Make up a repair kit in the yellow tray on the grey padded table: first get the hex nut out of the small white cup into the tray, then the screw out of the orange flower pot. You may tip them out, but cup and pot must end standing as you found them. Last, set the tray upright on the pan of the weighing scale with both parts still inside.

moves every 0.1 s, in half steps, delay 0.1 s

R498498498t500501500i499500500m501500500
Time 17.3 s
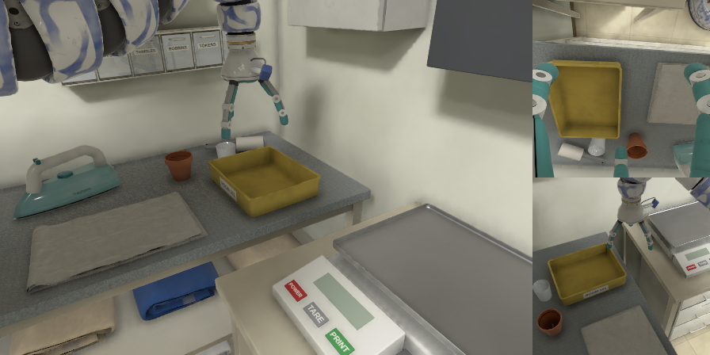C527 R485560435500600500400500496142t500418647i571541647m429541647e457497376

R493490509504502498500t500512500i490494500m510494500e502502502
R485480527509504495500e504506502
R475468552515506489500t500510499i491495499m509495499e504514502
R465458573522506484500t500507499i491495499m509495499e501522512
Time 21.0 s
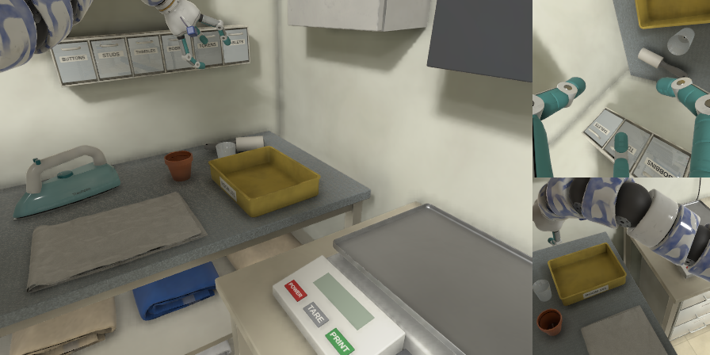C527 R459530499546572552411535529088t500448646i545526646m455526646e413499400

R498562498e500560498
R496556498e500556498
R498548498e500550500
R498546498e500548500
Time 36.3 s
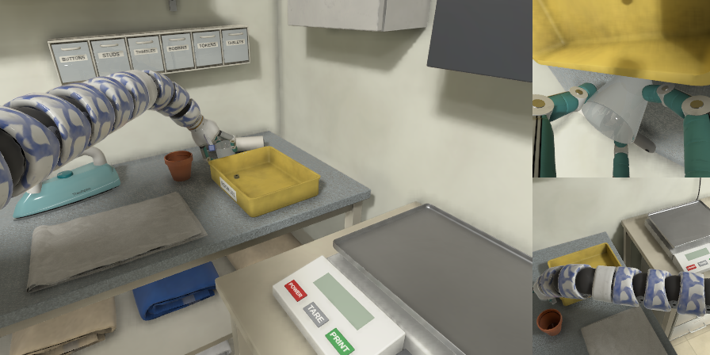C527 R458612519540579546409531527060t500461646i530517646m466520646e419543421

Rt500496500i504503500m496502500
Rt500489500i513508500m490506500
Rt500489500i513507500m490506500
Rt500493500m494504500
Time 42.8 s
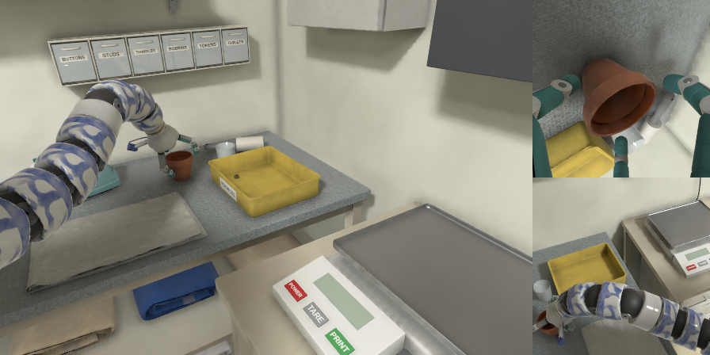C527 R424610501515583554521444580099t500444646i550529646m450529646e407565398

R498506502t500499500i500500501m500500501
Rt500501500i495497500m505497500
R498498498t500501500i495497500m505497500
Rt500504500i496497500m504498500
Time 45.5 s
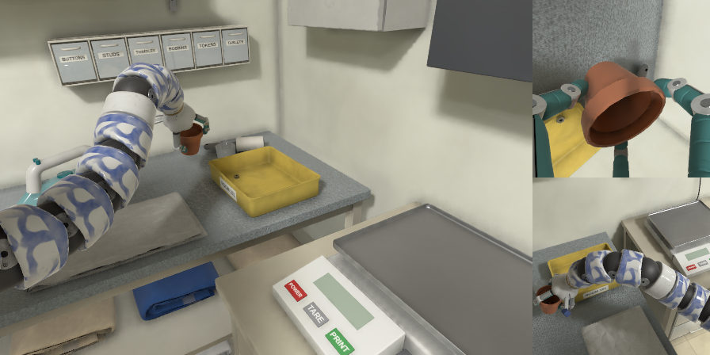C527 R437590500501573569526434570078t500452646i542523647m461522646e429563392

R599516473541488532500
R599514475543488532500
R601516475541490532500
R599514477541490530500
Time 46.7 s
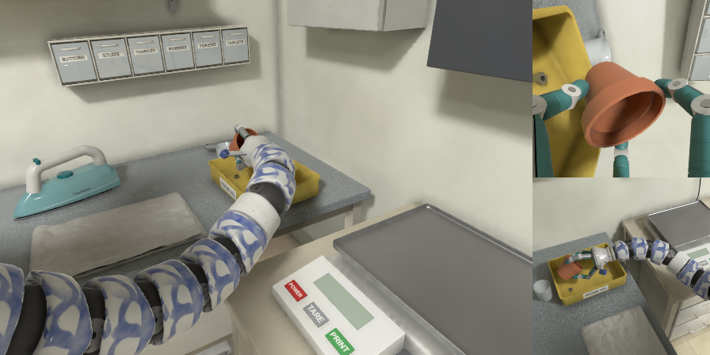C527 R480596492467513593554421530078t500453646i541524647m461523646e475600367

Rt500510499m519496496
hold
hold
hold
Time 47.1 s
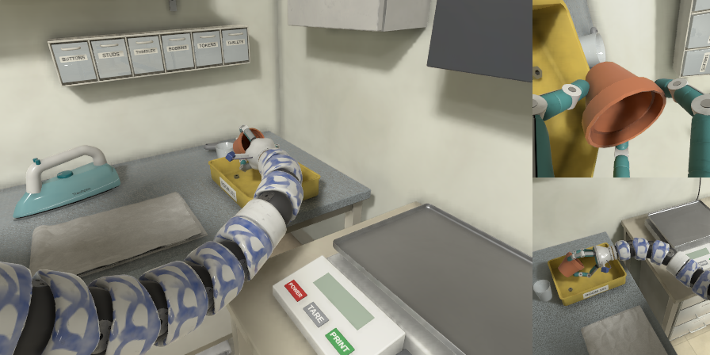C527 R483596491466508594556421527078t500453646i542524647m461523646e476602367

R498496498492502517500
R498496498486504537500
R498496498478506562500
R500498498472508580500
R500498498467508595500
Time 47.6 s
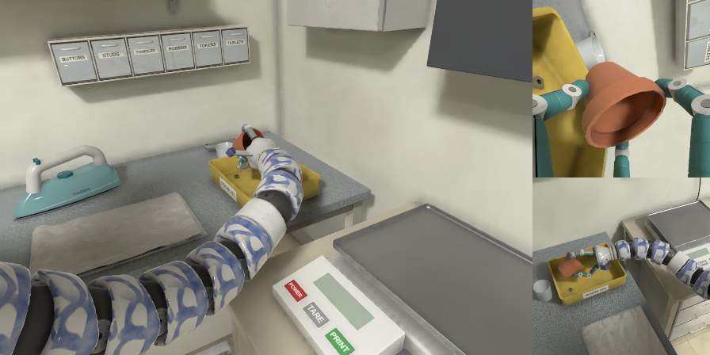C527 R483596491466509594568433531078t500453646i542524647m461523646e476601366

R498496498462508605500
R496496498462510609500t500508499i480493496
R496496498462510607500
R498496498464510601500
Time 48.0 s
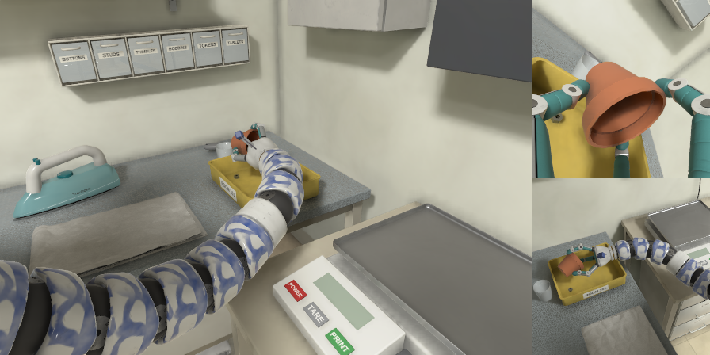C527 R483596491466509594593486535078t500453646i542524647m461523646e477601367

R498496500467508593500e496482504
R498494498470508582500
R498494498473506574500
R498490498476506564500
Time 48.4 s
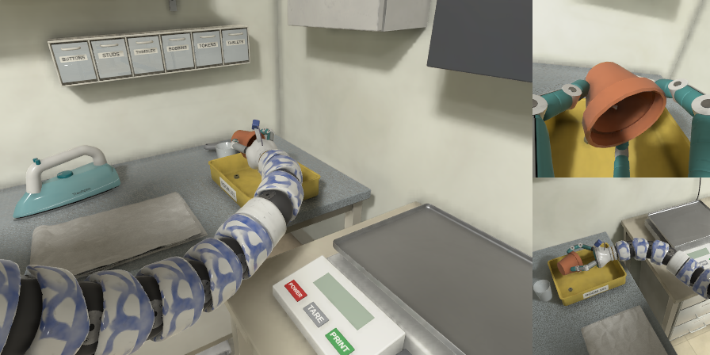C527 R482597492466509594587541528078t500453646i541524647m461523646e476599366

R498496498481506556500
R498498498484506545500
R500498498487504535500m519496496
R498496498492502521500
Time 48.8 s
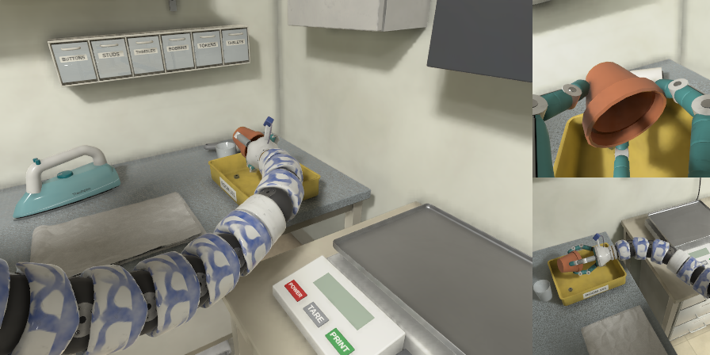C527 R483596491466509594571568520078t500453646i541524647m461523646e476597366

Ri479492496
R496496498
Ri479493496
hold
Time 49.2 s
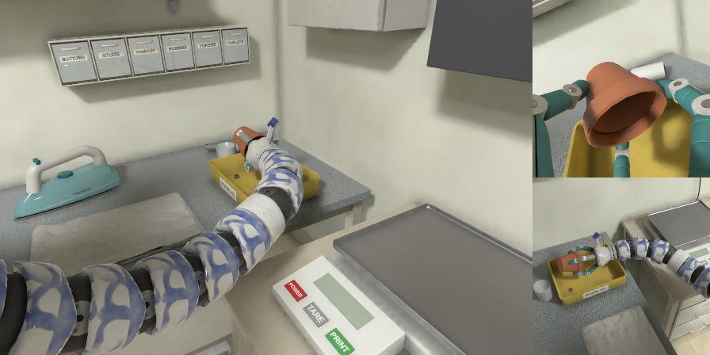C527 R483596491466509594562577515078t500454646i542524647m461524646e476597366

Rt501507500
R498496498505498488500
R498496498513496467500
R500496498522494442500t501506499
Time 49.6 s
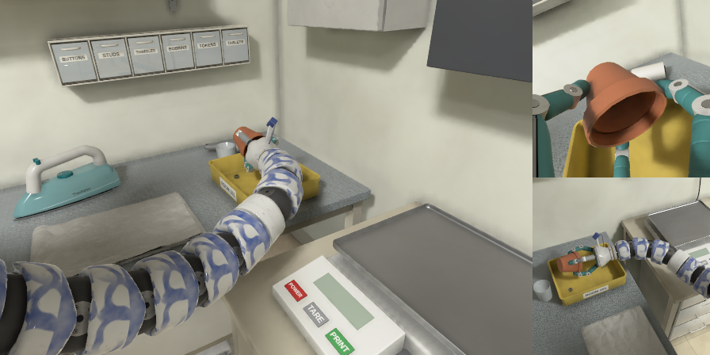C527 R483596491466509594564575516078t500454647i541525647m461524646e476597366

R498496498530492418500t501506499
R498498498535492403500t501506499
R498498498541490389500t501506499
R500496498543490382500t501506499
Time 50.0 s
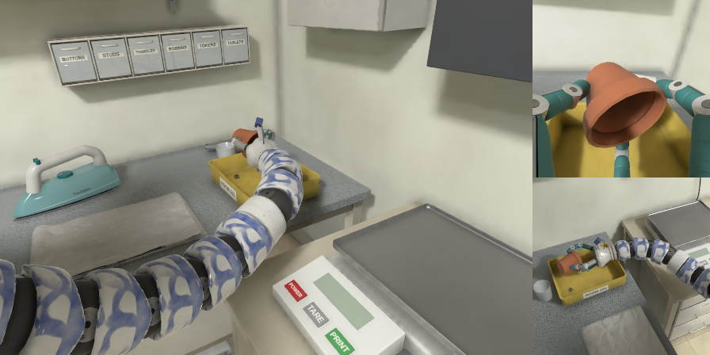C527 R483596491466509594588537529078t500454647i541525647m461524646e476599366

R498494498546488378500t501506499
R500494498544488380500t501506499
R498496498543488386500t501506499
R498496498538490395500t501506499
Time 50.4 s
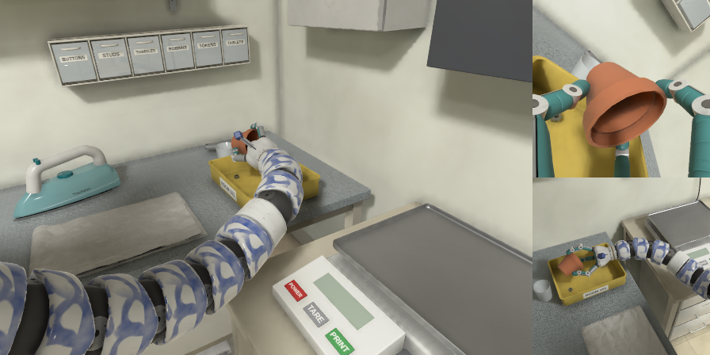C527 R483596492466509594588467535078t500454647i541525647m461524646e477601366

R498498498533492409500t501506499
R490496499521494430500t501506499m518495497
R476494502505496452500t501506499
R455490504489500469500t501506499
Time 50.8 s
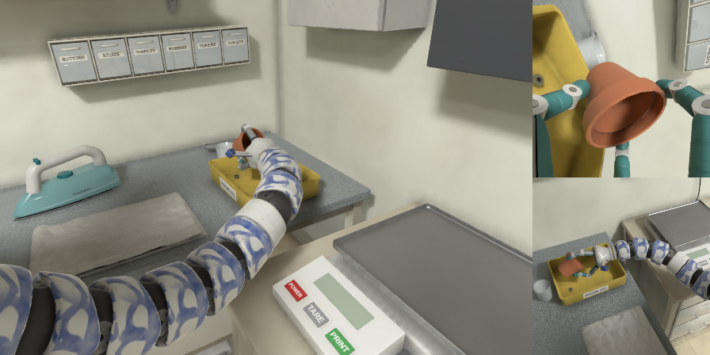C527 R482596492466510594559425529078t500453646i541525647m461524646e477602367

R437484508474504475500t501506499i478492495
R418480512468506475500t501507499
R410478516462508472500i479493496
R404478517460508472500t501507499
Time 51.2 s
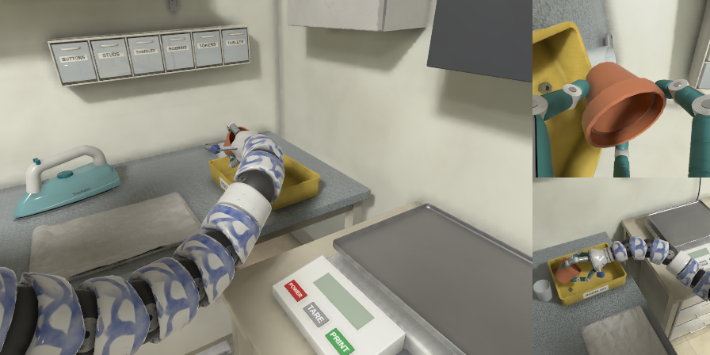C527 R472595493470527592548421539078t500453646i541525646m461523646e472597368

R402476517458508472500t501507499
R404478517458510472500t501507499
R404478517456510472500t501507499
R404476519459510470500t501507499
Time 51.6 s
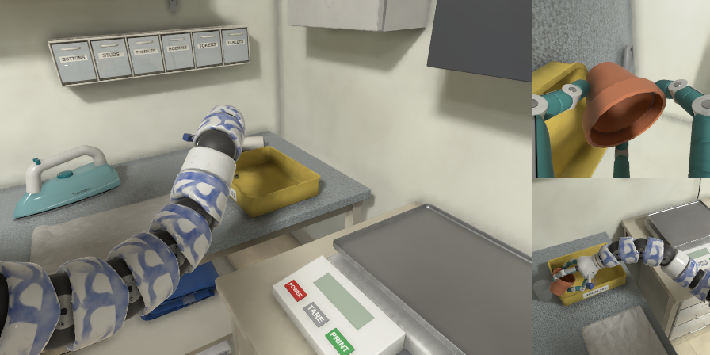C527 R459593495479548585539424553078t500453646i541525646m460523646e462584375

R402476517457508470500t501507499
R402480517457508470500t501507499
R402480517456508472500t501507499
R404484517458510472500t501507499e337414593
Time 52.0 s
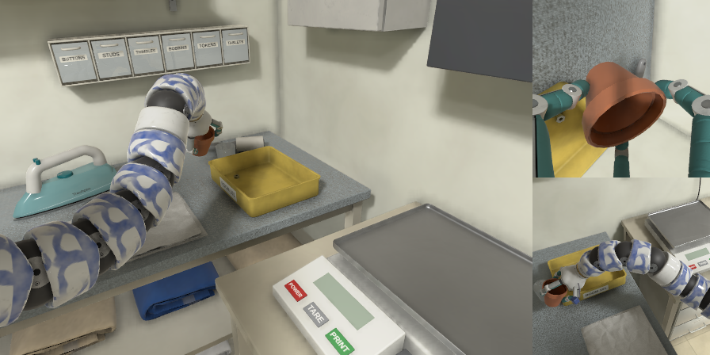C527 R443590499494571570529434569078t500453646i541525646m460524646e444569387

R406496513460508474500t501507499
R419510510466506477500t501507499
R435536508472504481500t501507499
R453558504481504486500t501507499
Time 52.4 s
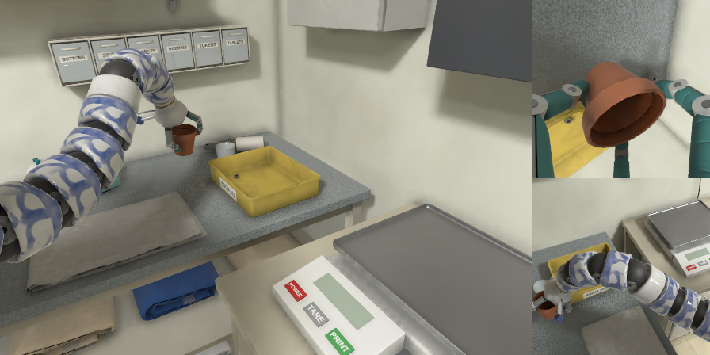C527 R429591501507584554524446581078t500453646i541525646m460524646e419557400

R472580501489502491500t501507499
R486588499t501507499
R494580499t501507499
R496566498t501507499
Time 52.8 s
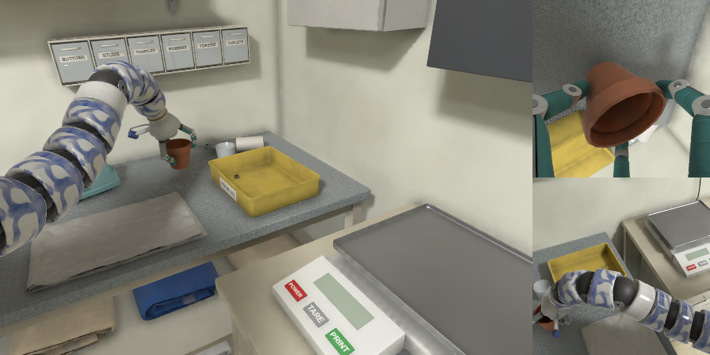C527 R425602502512587548522450584078t500453646i541525646m460524646e409558404

R496548496t501507499
R498530498t500503500i490496499m510498499
R498514498t500501500i500500501m500500501
Rt500498500i502501500m498501500
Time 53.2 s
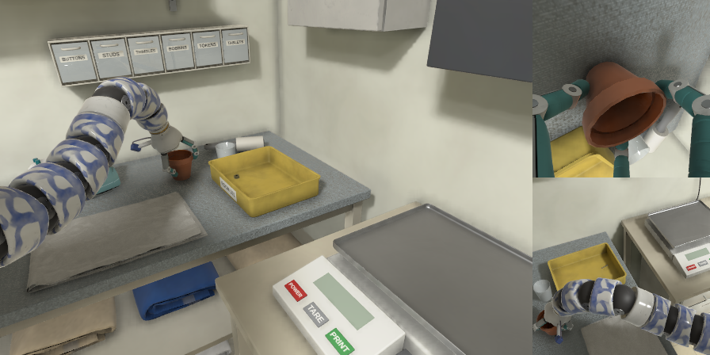C527 R425612502512587548522450584079t500453646i541525647m460524647e409565403

Rt500496500i503502500m497502500
Rt500489500i508505499m491505499
Rt500488500i510506499m489506499
Ri507503500m492504500
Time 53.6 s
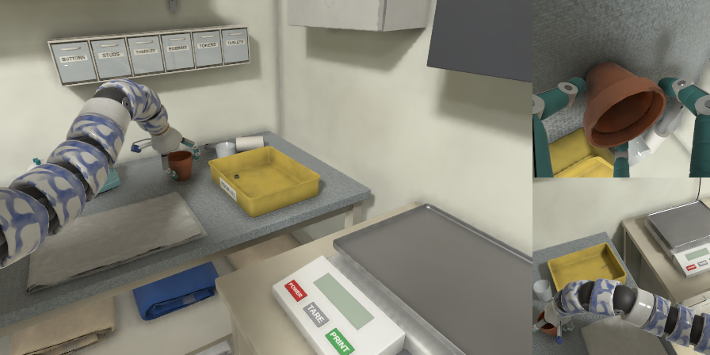C527 R425612501512587548522450584092t500446647i547528647m454527647e409565403

hold
Rt500499500
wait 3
R497480494
R495464487
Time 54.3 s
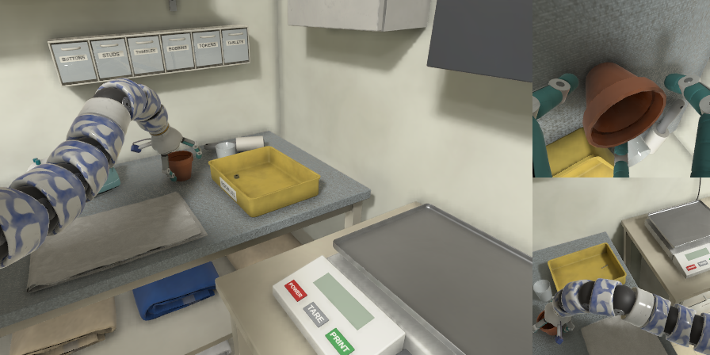C527 R425612501512587548522450584104t500440646i552530647m448530647e409565403

R496442478500502500500
R499430470498506500500t500507500i495497500m505497500
R510428463498512500500t500513500i490494500m510494500
R524432456496518502500i490494500m510494500
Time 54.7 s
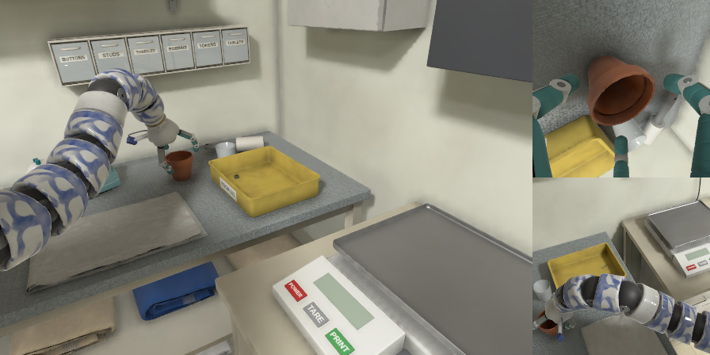C527 R425604498513587548524450584098t500443647i550529647m451529647e410563401

R543442450496528504500i490494500m510494500
R557454445494534503500t500503500i490494500m510494500e511460485
R572468441491542505500t500506500i490494500m510494500e511458485
R580474439491546505500t500511500i490494500m511494500e511460487
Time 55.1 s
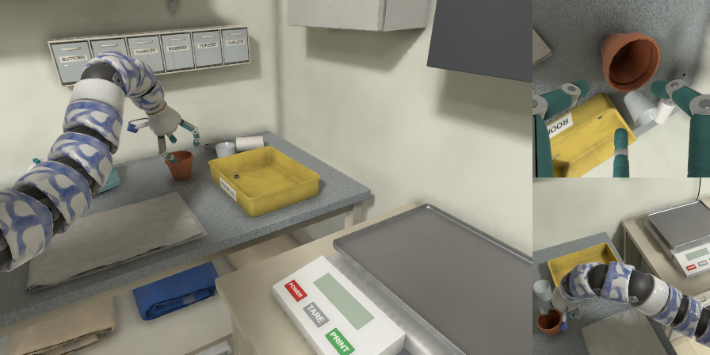C527 R430596492518588545534452581076t500453647i539523647m461522647e414558399

R584482438491548505500t500512500i489494500m511494500e515468489
R584488438491548505500t500512500i491495500m505497500
R584498438491548505500t500507500i495497500m505497500
R582504437491548507500t500505500i497498500
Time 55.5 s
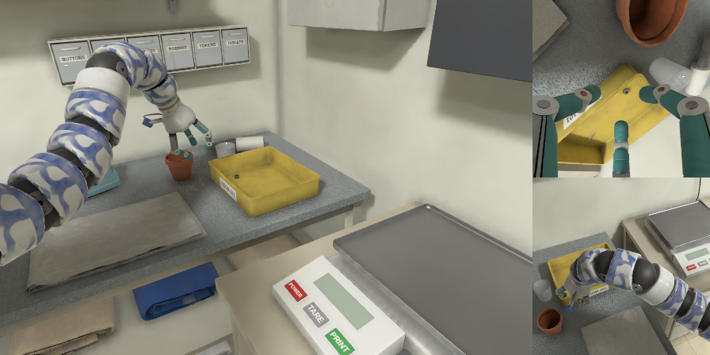C527 R446593481526591534558458570047t500467647i526515647m473515647e417553396

R580510441491546505500t500501499i497498499m503498499
R576512445491542505500t500506498i492495497m508495497
R563512452494536503500t500502500i497498499m503498499
R550510461494530503500t500506499i494496498m507496498
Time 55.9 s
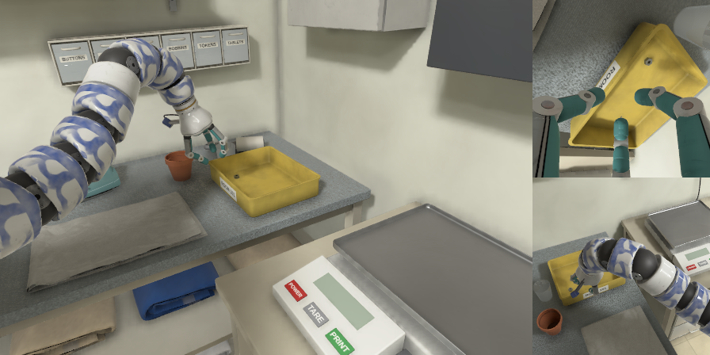C527 R459595471529593523575463555035t500472645i521512645m479512645e420550395

R533504473t500499501i504503501m496502501
R517500486498510500500i504503502
Ri505503502m495503502
hold
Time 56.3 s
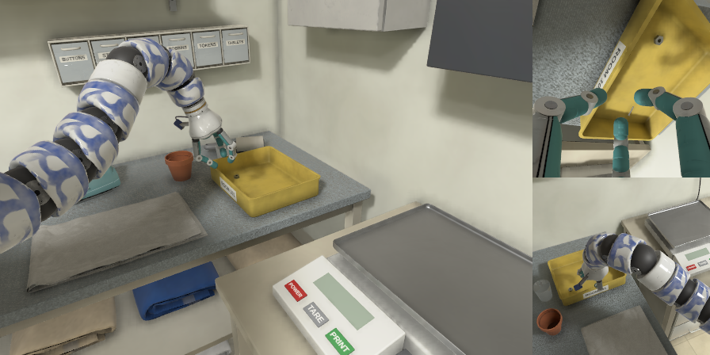C527 R465596467530594518581465547037t500473646i523513646m477513646e422549395

hold
R498498498
hold
Re498496500
Re498492500
R498498498e500488498
R498500498e500486496
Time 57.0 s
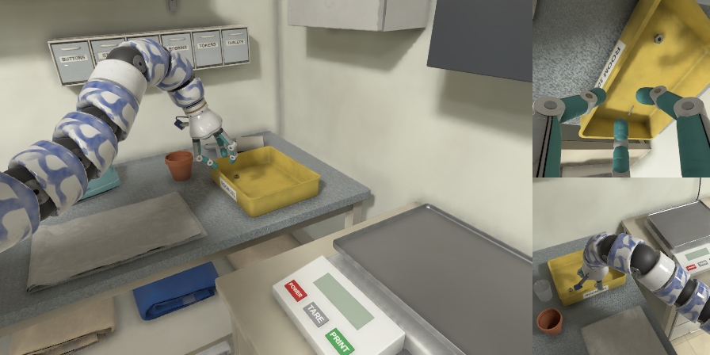C527 R465596467531594518581465547040t500472646i524514647m476514647e422548395

Re500484496
Re501484494
Re501482494
Re501480494
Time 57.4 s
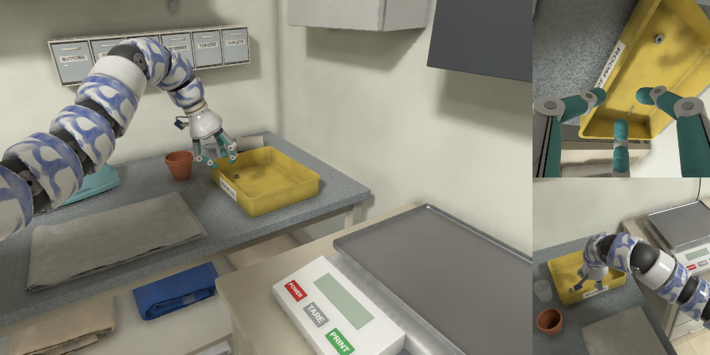C527 R465596467531594518581465547040t500472646i524514647m476514647e422546394

Re501476494
Re500474496
Re500474496
Re500474496
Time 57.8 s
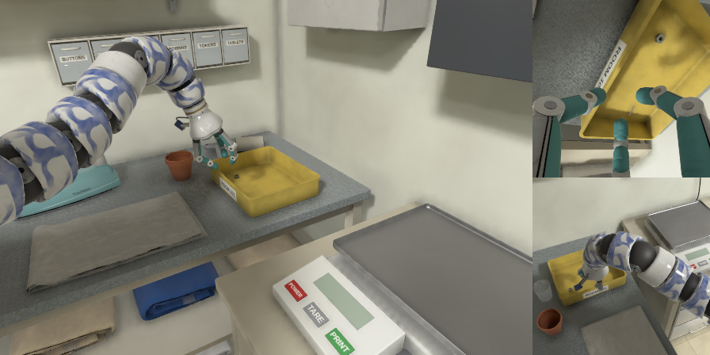C527 R465596467531594517581465547040t500472646i524514647m476514647e422542393

Re500476496
Re498476496
R498498496e498478498
Re500480498
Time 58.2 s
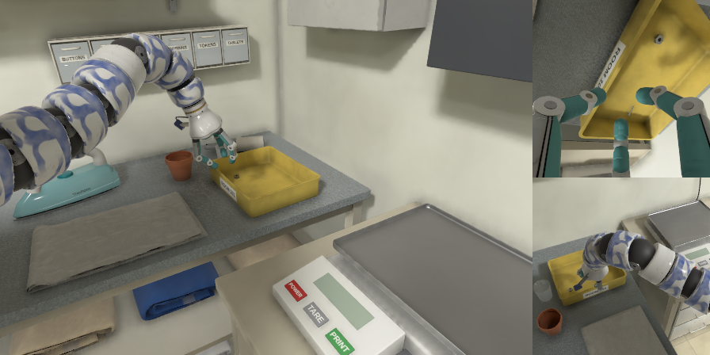C527 R465596467531594517581465547040t500472646i524514647m476514647e422538392

hold
Re500486500
R498494498
hold
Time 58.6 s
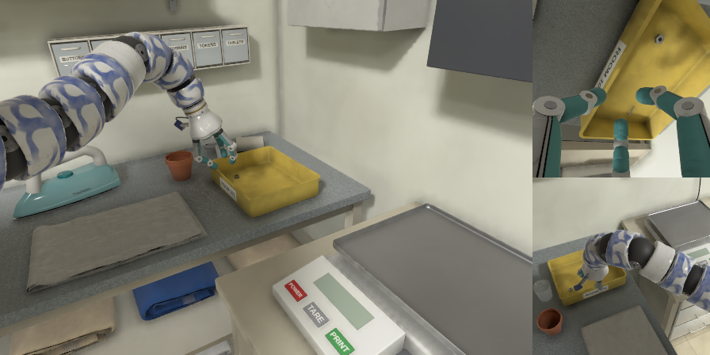C527 R465596467531594517581465547040t500472646i524514647m476514647e422535392

hold
hold
R502512500e512516501
R506530503e520532500
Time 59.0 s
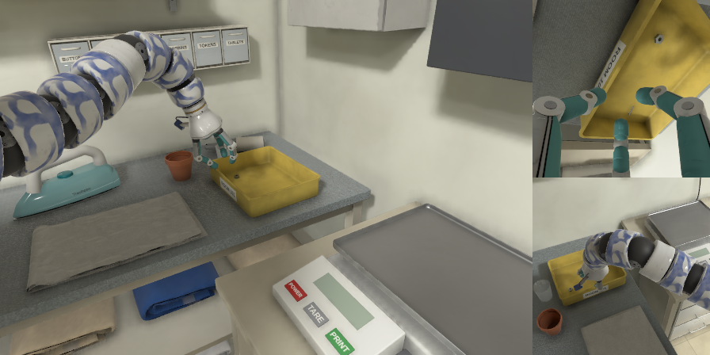C527 R465596467531594518581465547040t500472646i524514647m476514647e422534392

R512554503e520542502
R510568505500500502500e513542507
R508572503e505538507
R504570502e499534506
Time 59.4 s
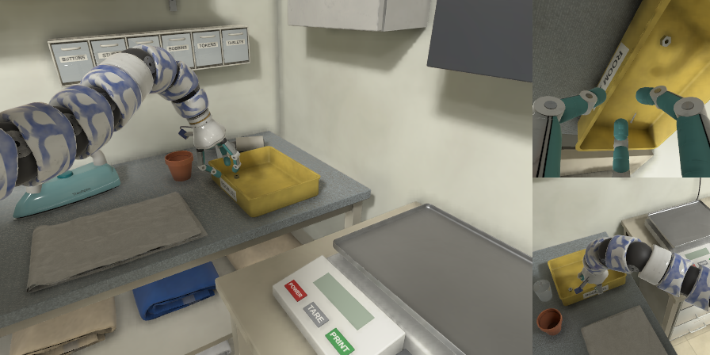C527 R466605468530594517581465547040t500472646i524514647m476514647e424540392

R502560500e496528504
R500550498t500504500i496498500m504498500
R498538498
R496526498t500502500i499499500m501499500
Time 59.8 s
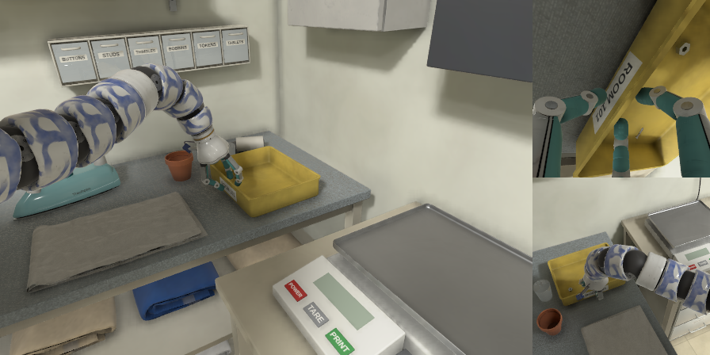C527 R467615469530594517581465547036t500474646i522513647m477513647e424545393

R496514498t500505498i493496497m508496497
Rt500499500i499499499m501499499
R498500498t500504499i493496498m507496498
Rt500502501i499499501m502499501
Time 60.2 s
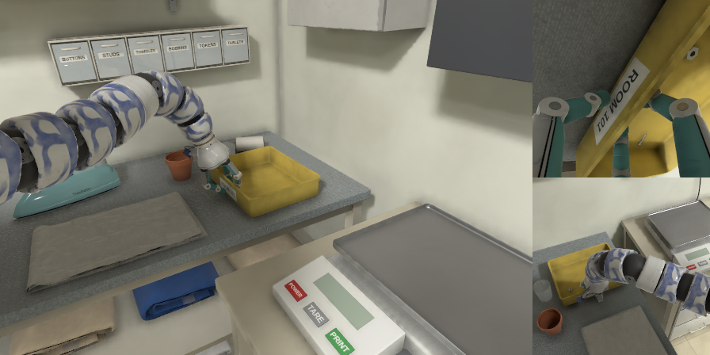C527 R467618469530594518581465547027t500477646i518510645m482510645e423546393

Ri498499501
Rt500502501i499499501m502499501
Rt500504501i497499501m503498501
Rt500504500i497498500m504498500
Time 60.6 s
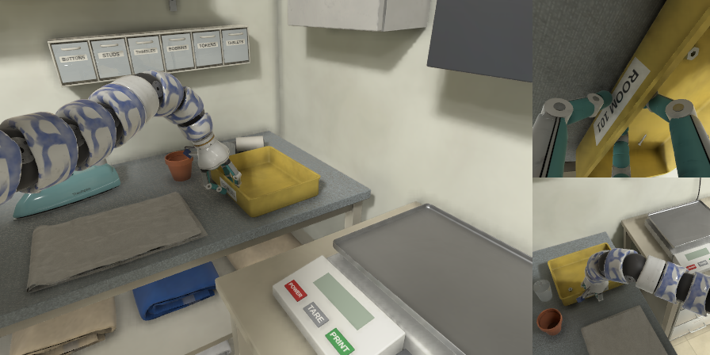C527 R467618469530594518581465547021t500480646i516509646m485509646e424546393

Rt500505500i496498500m504498500
Rt500505500i496498500m505497500
Rt500505500i496498500
Rt500499500i496498500m504497500
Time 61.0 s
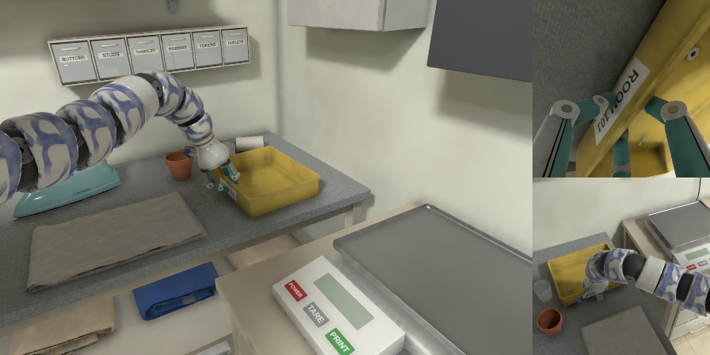C527 R467618469530594518581465547012t500485647i512507646m489507647e424546393

Rt500499499i496497500m505497500
Ri496497500m505497500
Ri496497500
Rt500501500i498499499m503498498
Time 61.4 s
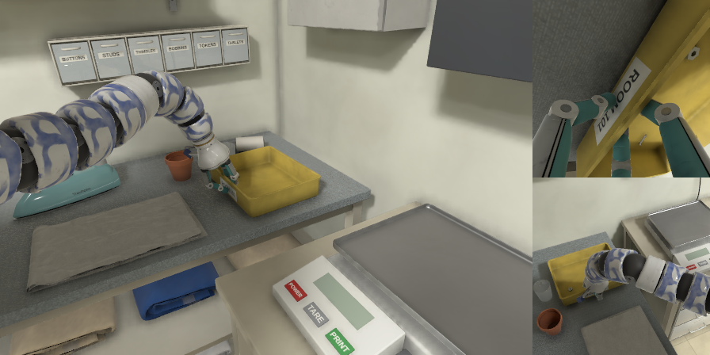C527 R467618469530594518581465547005t500485646i508504647m494504648e424546393

Rt500511495i487493491m514492490
Rt500519490i477487482m524486481
Rt500523487i472485477m529484476
Rm528485476
Ri474486478
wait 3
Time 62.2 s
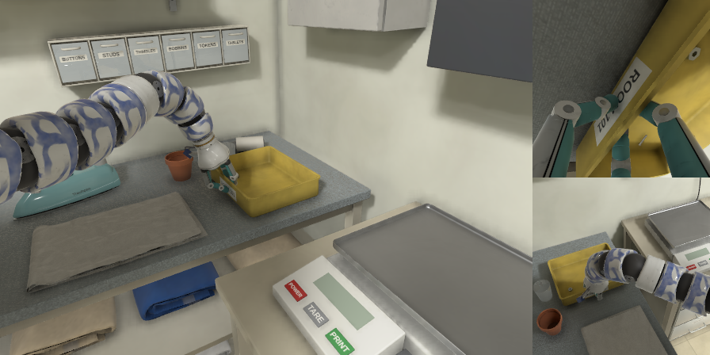C527 R467618469530594517581466547000t500488645i506502645m496502646e424546393

R497474494
R497452490
R502426480
R509412467
R521400450
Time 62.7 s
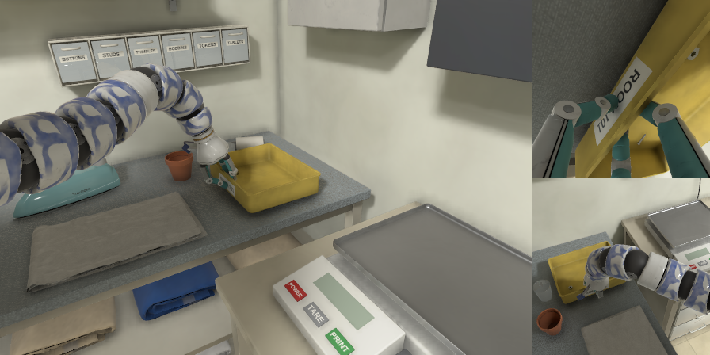C527 R467614468529594517581466547000t500488645i506502645m496502646e425544392

R530398437
R537406431502502498500
R541422430
R543434428500502498500
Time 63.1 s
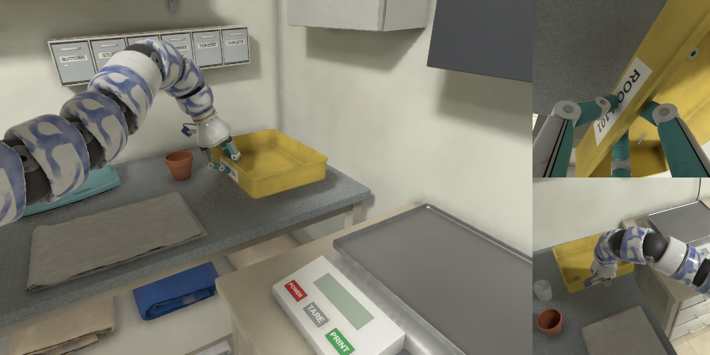C527 R471597459529594518581466547000t500488645i506502645m496502646e435539382

R550448420
R556456413
R565468406
R572480398
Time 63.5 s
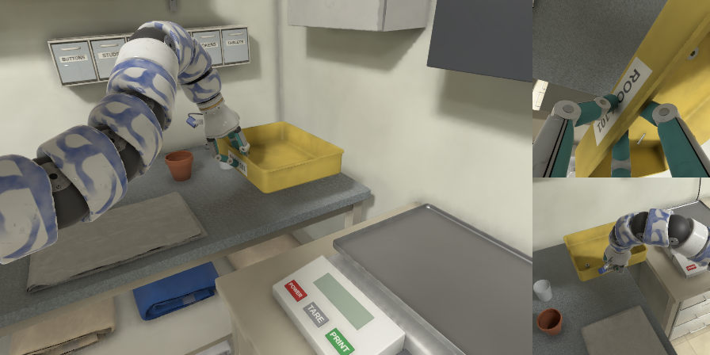C527 R479588447530594518581465546000t500488645i506502645m496502646e451537371

R578492393500502498500
R581496391
R583496391
R585496389
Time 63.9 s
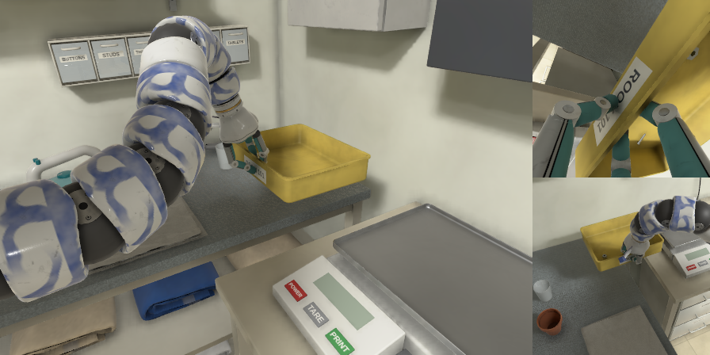C527 R490586431531594517581465546000t500488645i506502645m496502646e468537356

R585496389
R585498388500502498500
R583498389
R583498389
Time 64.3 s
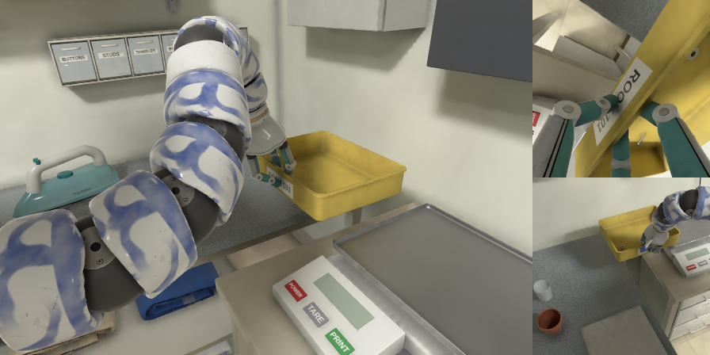C527 R504586414531594517582465546000t500488645i506502645m496502646e482538338

R583496391
R583496391
R583496391
R583496391500502498500
